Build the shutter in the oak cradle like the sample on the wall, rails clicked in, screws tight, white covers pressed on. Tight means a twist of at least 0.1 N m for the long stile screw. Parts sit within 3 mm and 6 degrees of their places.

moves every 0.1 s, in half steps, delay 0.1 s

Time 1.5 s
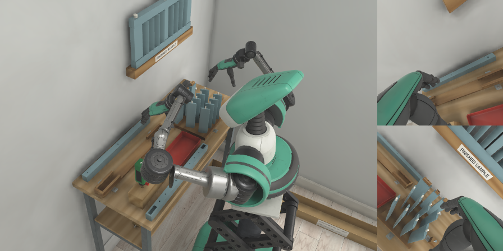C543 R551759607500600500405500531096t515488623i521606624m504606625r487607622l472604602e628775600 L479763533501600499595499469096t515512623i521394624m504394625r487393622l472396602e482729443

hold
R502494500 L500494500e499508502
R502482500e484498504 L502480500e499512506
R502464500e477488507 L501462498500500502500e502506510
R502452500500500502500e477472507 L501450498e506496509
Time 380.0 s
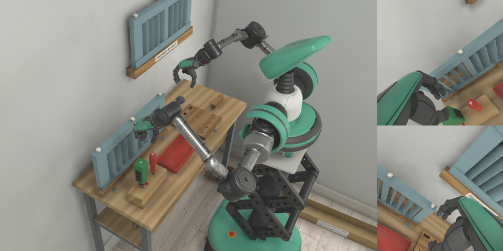C543 R505734567499600501413499550055t515512624i524581625m506582625r491540565l479539560e579702622 L471747493502600500586498450024t516473624i524434626m507434625r490460566l478461560e549740437

hold
hold
hold
hold
hold
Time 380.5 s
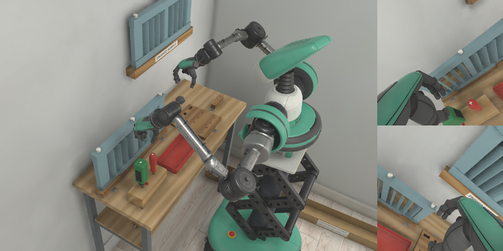C543 R505734567500600501413499550055t515512624i524581625m506582625r491540565l479539560e579702622 L471748493502600500586498450024t516473624i524434626m507434625r490460566l478461560e550740437

done
